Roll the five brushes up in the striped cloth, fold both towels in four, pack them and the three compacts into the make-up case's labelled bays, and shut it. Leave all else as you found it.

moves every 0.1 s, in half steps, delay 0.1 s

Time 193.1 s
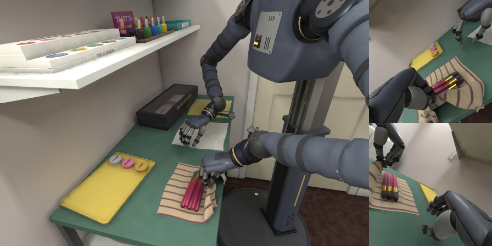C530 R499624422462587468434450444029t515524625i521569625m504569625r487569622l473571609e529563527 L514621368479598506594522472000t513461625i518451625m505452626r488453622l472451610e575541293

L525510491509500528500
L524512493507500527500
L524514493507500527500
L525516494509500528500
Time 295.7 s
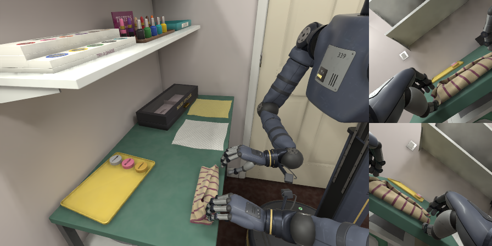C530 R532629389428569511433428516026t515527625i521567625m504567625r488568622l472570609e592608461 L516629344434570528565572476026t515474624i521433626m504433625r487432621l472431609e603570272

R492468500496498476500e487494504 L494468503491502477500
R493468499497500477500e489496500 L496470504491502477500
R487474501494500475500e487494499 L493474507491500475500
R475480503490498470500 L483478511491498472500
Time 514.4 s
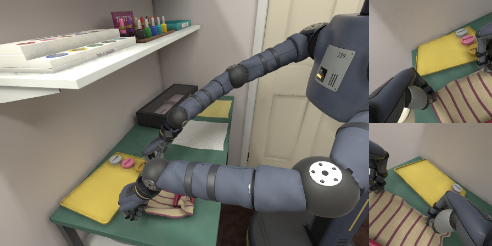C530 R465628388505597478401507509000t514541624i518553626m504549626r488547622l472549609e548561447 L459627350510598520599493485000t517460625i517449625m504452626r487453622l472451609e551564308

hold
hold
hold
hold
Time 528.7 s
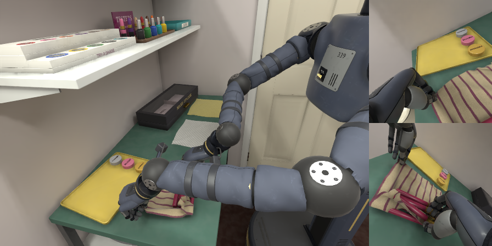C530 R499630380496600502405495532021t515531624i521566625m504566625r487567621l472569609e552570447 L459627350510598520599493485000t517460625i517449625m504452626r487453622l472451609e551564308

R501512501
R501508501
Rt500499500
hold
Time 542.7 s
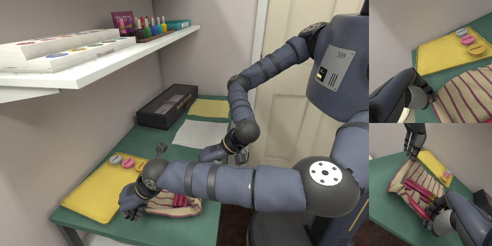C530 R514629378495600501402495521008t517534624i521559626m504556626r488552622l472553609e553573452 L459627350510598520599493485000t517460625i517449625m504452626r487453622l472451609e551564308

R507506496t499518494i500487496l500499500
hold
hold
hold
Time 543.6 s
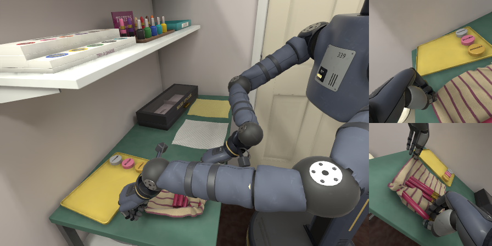C530 R515630377495600501402495521008t517534624i521559627m504556626r488552622l472552609e554574451 L459627350510598520599493485000t517460625i517449625m504452626r487453622l472451609e551564308

hold
hold
hold
hold
hold
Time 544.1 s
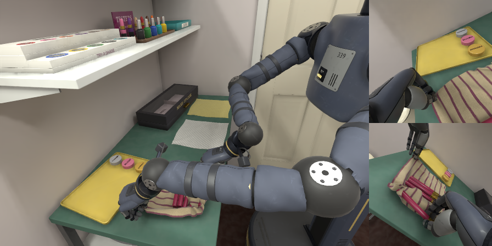C530 R515630377495600501402495521008t517534624i521559627m504556626r488552622l472552609e554574451 L459627350510598520599493485000t517460625i517449625m504452626r487453622l472451609e551564308

hold
hold
hold
hold
hold
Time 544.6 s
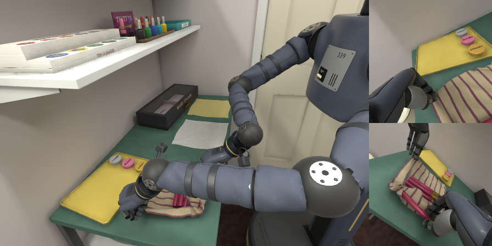C530 R515630377495600501402495521008t517534624i521559627m504556626r488552622l472552609e554574451 L459627350510598520599493485000t517460625i517449625m504452626r487453622l472451609e551564308

hold
hold
hold
hold
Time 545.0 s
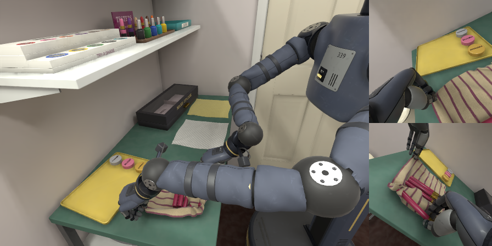C530 R515630377495600501402495521008t517534624i521559627m504556626r488552622l472552609e554574451 L459627350510598520599493485000t517460625i517449625m504452626r487453622l472451609e551564308

hold
hold
hold
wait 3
Rt498518494i499486495r500499500
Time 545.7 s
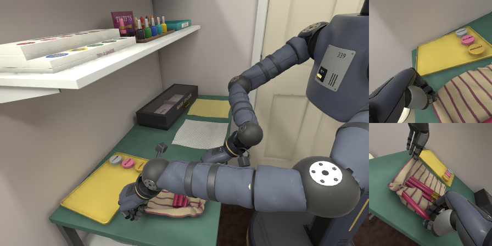C530 R515630377495600501402495521008t517534624i521559627m504556626r488552622l472552609e554574451 L459627350510598520599493485000t517460625i517449625m504452626r487453622l472451609e551564308

hold
hold
hold
hold
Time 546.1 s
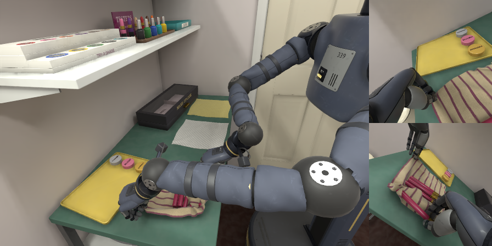C530 R515630377495600501402495521008t517534624i521559627m504556626r488553622l472552609e554574451 L459627350510598520599493485000t517460625i517449625m504452626r487453622l472451609e551564308

hold
hold
R504500501 L496502501
R506502503 L492504500
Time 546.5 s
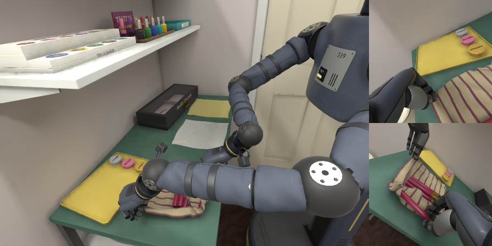C530 R515630377495600501402495521008t517534624i521559627m504556626r488553622l472552609e554574451 L459627350510598520599493485000t517460625i517449625m504452626r487453622l472451609e551564308

R504504504 L490504501
R504504504 L490504501
R506504503500502500500 L490504501
R506502503 L490504501
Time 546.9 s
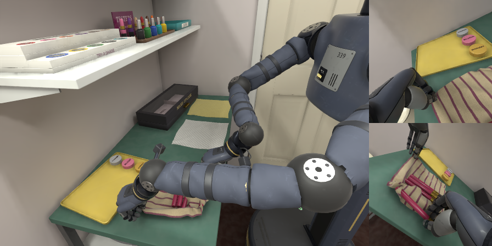C530 R516631378495600501402495521008t517534624i521559627m504556626r488552622l472552609e554575452 L457629351510598520599493485000t517460625i517449625m504452626r487453622l472451609e550564311

R506502503 L489504500
R506502503 L490504501
R504504504500502500500 L490506501
R504504504 L492506500
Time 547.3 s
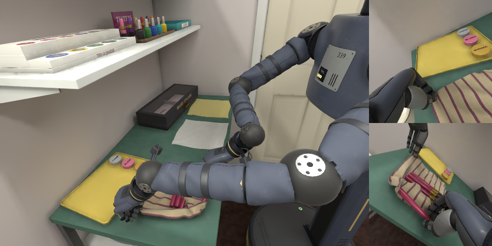C530 R517631378495600501403495522008t517534625i521559627m504556626r488552622l472552609e554575452 L455630351510598520599493485000t517460625i517449625m504452626r487453622l472451609e549564314

R504504504 L492506500
R506502503500502500500 L492504500
hold
Rr500497499 L499500501
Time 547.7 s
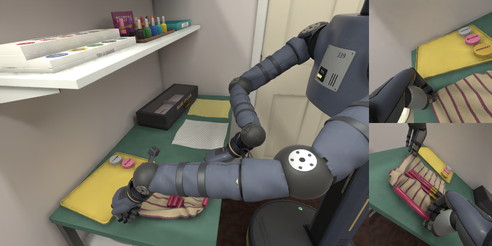C530 R518632379495600502403495524008t516534625i521558626m504556626r488553622l472552609e555576453 L453631351510598520599493485000t517460625i517449625m504452626r487453622l472451609e547565317

hold
hold
hold
hold
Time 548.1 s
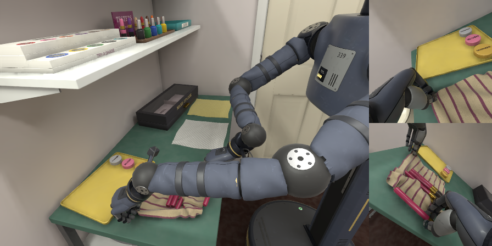C530 R518632379495600502403495524008t516534625i521558626m504556626r487553622l472552609e555576453 L453631351510598520599493485000t517460625i517449625m504452626r487453622l472451609e547565317

hold
R500500500
hold
hold
Rt500518494r501496498
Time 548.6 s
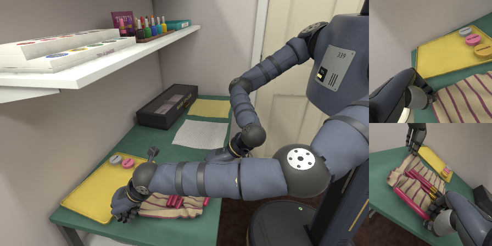C530 R518632379495600502403495524008t516534625i521558626m504556626r487553622l472552609e555576453 L453631351510598520599493485000t517460625i517449625m504452626r487453622l472451609e547565317

hold
hold
hold
hold
hold
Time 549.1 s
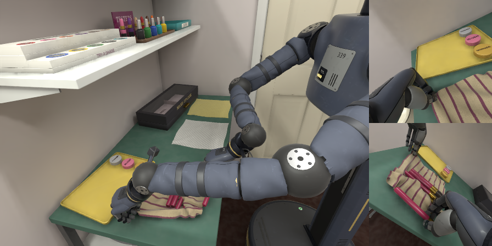C530 R518632379495600502403495524008t516534625i521558626m504556626r488552622l472552609e555576453 L453631351510598520599493485000t517460625i517449625m504452626r487453622l472451609e547565317

Rm500495498r500498499
hold
hold
hold
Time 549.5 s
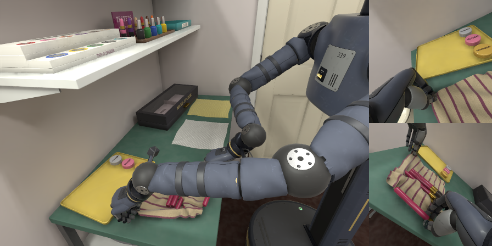C530 R518632379495600502403495524008t516534625i522558626m504556626r488553622l472552609e555576453 L453631351510598520599493485000t517460625i517449625m504452626r487453622l472451609e547565317

hold
hold
hold
hold
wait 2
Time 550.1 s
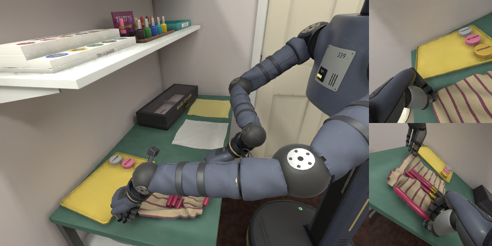C530 R518632379495600502403495524008t516534625i522558626m504556626r487553622l472552609e555576453 L453631351510598520599493485000t517460625i517449625m504452626r487453622l472451609e547565317

hold
hold
hold
hold
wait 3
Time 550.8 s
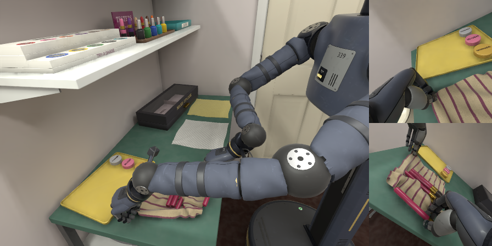C530 R518632379495600502403495524008t516534625i522558626m504556626r487553622l472552609e555576453 L453631351510598520599493485000t517460625i517449625m504452626r487453622l472451609e547565317

hold
hold
hold
R487488499497498500500
R473476496
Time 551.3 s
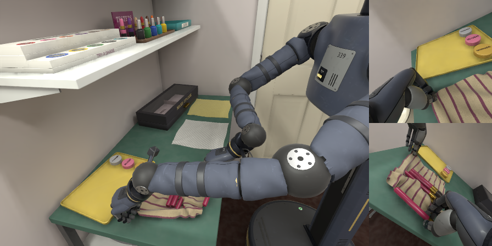C530 R518631379495600501403495523008t516534625i522558626m504556626r487553622l472552609e555575453 L453631351510598520599493485000t517460625i517449625m504452626r487453622l472451609e547565317

R467470496497498500500
R469472494496496501500
R469472494
R467474496497498503500
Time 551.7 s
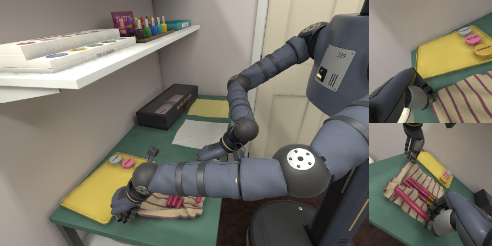C530 R511626378495600499402495521008t516534625i522558626m504556626r487553622l472552609e553573453 L453631351510598520599493485000t517460625i517449625m504452626r487453622l472451609e547565317

R462484499497496500500
R456496502497496500500
R452502500
R450502499499498501500
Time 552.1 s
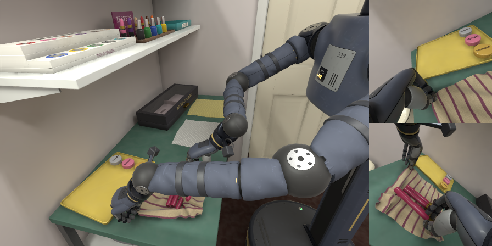C530 R501624378494600497402495519008t516534625i522558626m504556626r487553622l472552609e551570452 L453631351510598519599493485000t517460625i517449625m504452626r487453622l472451609e547565317

R452502500499498501500 L500500500
R452502500499498501500e494486489
R452504500499498501500e494486486
R456504502499498501500
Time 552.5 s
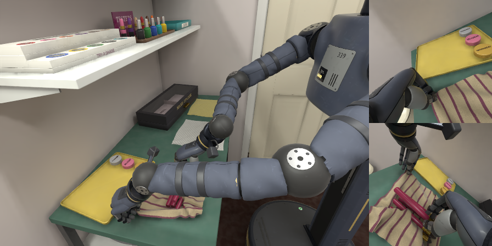C530 R492624378494600496402495518008t516534625i521558626m504556626r487553622l472552609e551568450 L453631351510598520599493485000t517460625i517449625m504452626r487453622l472451609e547565317

R473500502
R492498500
hold
hold
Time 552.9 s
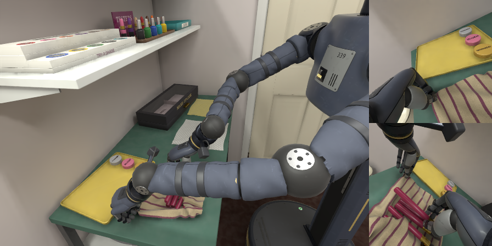C530 R487625378494600496402495517008t516534625i522558626m504556626r487553622l472552609e550567448 L453631351510598520599493485000t517460625i517449625m504452626r487453622l472451609e547565317

R500500500
hold
R500500500
hold
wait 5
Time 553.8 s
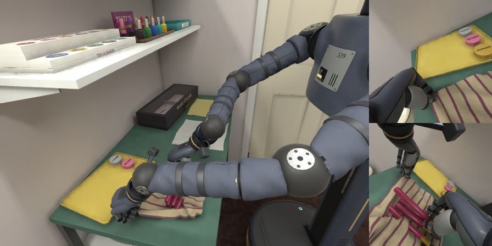C530 R487625378494600496402495517008t516534625i522558626m504556626r487553622l472552609e550567448 L453631351510598520599493485000t517460625i517449625m504452626r487453622l472451609e547565317

hold
hold
hold
hold
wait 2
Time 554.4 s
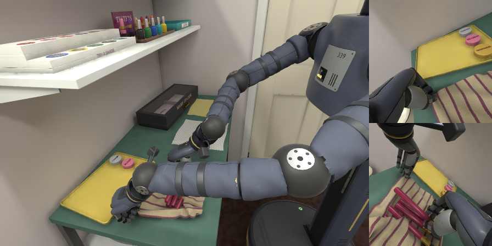C530 R487625378494600496402495517008t516534625i521558626m504556626r487553622l472552609e550567448 L453631351510598520599493485000t517460625i517449625m504452626r487453622l472451609e547565317

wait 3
Rt501518494r501496498
hold
hold
Rr500498499
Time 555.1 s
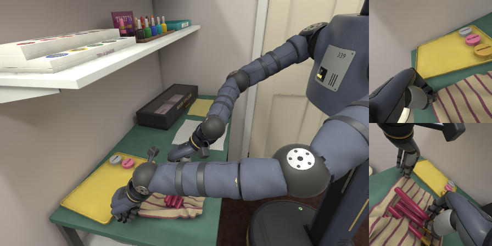C530 R487625378494600496402495517008t517533625i522558626m504556626r488552622l472552609e550567448 L453631351510598520599493485000t517460625i517449625m504452626r487453622l472451609e547565317

hold
hold
hold
hold
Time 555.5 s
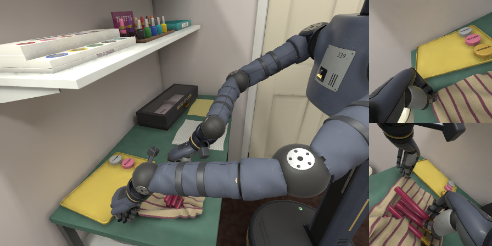C530 R487625378494600496402495517008t517534625i522558626m504556626r488552622l472552609e550567448 L453631351510598520599493485000t517460625i517449625m504452626r487453622l472451609e547565317

hold
hold
hold
hold
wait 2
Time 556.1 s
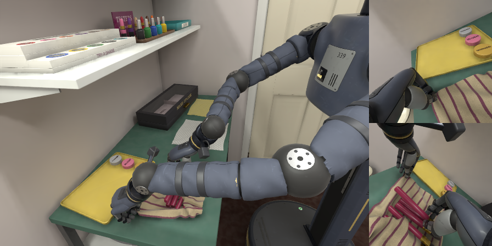C530 R487625378494600496402495517008t517534625i522558626m504556626r488552622l472552609e550567448 L453631351510598520599493485000t517460625i517449625m504452626r487453622l472451609e547565317

hold
hold
Rt499519493m501495497
hold
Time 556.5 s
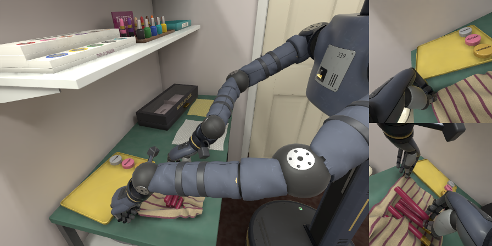C530 R487625378494600496402495517008t517534625i522558626m504556626r488552622l472552609e550567448 L453631351510598520599493485000t517460625i517449625m504452626r487453622l472451609e547565317

hold
hold
hold
hold
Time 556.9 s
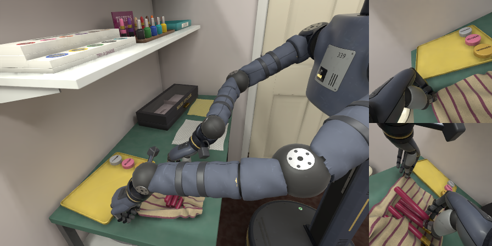C530 R487625378494600496402495517008t517534624i522558626m505556625r488552622l472552609e550567448 L453631351510598520599493485000t517460625i517449625m504452626r487453622l472451609e547565317

hold
hold
hold
hold
hold
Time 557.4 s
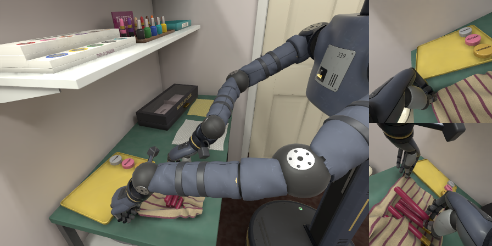C530 R487625378494600496402495517008t517534624i522558626m505556625r488552622l472552609e550567448 L453631351510598520599493485000t517460625i517449625m504452626r487453622l472451609e547565317

hold
hold
hold
hold
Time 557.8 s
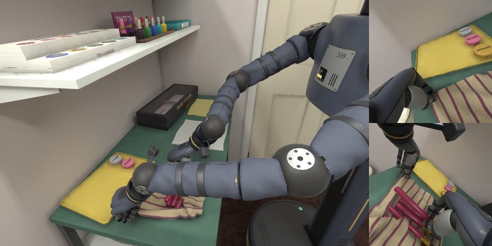C530 R487625378494600496402495517008t517534624i522558626m505556625r488552622l472552609e550567448 L453631351510598520599493485000t517460625i517449625m504452626r487453622l472451609e547565317

hold
hold
hold
hold
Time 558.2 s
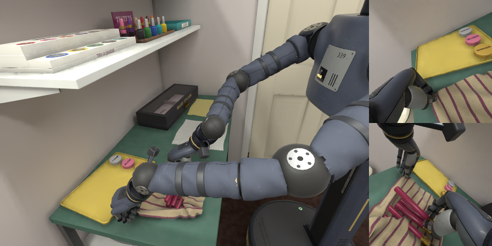C530 R487625378494600496402495517008t517534624i522558626m505556625r488552622l472552609e550567448 L453631351510598520599493485000t517460625i517449625m504452626r487453622l472451609e547565317

hold
hold
R500508503501498499500
R500516508
R501518510503498500500
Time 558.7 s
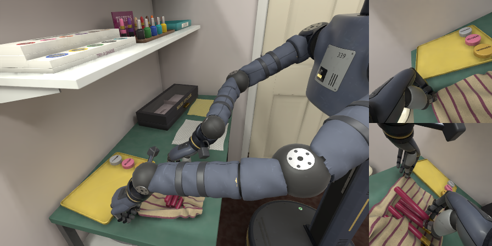C530 R487626378494600496402495517008t517534624i522558626m505556625r488552622l472552609e551568448 L453631351510598520599493485000t517460625i517449625m504452626r487453622l472451609e547565317

R499518510503498500500
R499514507503498500500
R500510503
R501508501
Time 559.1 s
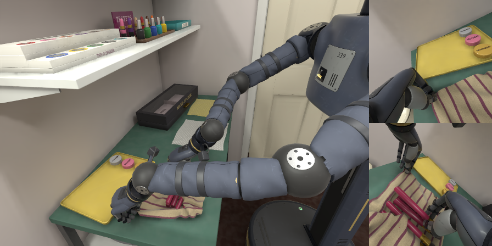C530 R487629380494600498401495515008t517534624i522558626m505556625r488552622l472552609e551569449 L453631351510598520599493485000t517460625i517449625m504452626r487453622l472451609e547565317

R501510501
R501508501
R500508500
hold
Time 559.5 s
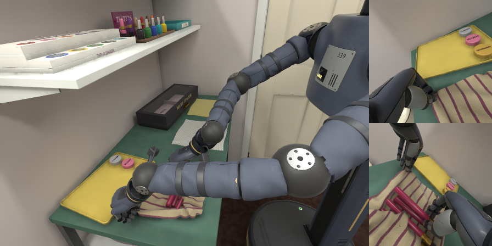C530 R487631380494600498401495515008t517534624i522558626m505556625r488552622l472552609e551569449 L453631351510598520599493485000t517460625i517449625m504452626r487453622l472451609e547565317

hold
Rt500518494m500496499
hold
hold
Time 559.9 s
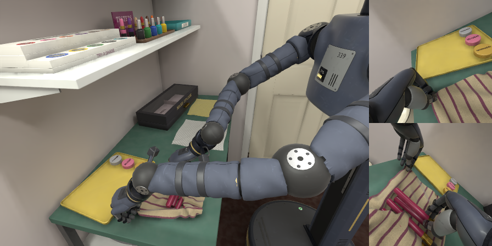C530 R487631380494600498401495515008t517534624i522558626m505556625r488552622l472552609e552570448 L453631351510598520599493485000t517460625i517449625m504452626r487453622l472451609e547565317

Rt500511497i499492497m500497499r500499500
Rt500502500i500499500m500499500r500499500
Rt500499500i500501500m500501500r500501500l500501500
Rt500498500i500503500m500503500r500503500l500503500
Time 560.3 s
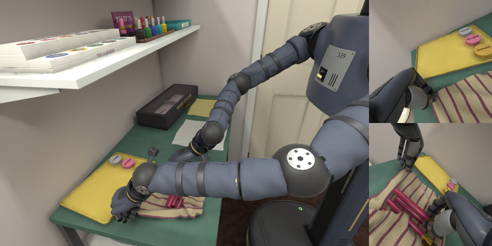C530 R487631380494600498401495515009t517533625i521558626m504556626r487553622l472552609e552570448 L453631351510598520599493485000t517460625i517449625m504452626r487453622l472451609e547565317

Rt500497499i500504499m500504499r500504500l500505500
Rt500495499i500508499m500508499r500508500l500508500
Rt499496500i500506500r500508499l500511500
Rt499498500i500503500r500509500
